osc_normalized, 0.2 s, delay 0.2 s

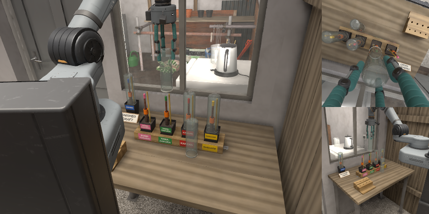R 620 -179 441, 0 0 -100, -70 72 0, 53. Base. Camera -339 -234 723, 87 8 -48, 6 -100 -5

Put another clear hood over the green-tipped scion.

[0.001, 0.004, -0.251, 0.000, 0.000, 0.000, 0.20, 0.000, 0.000, 0.000]
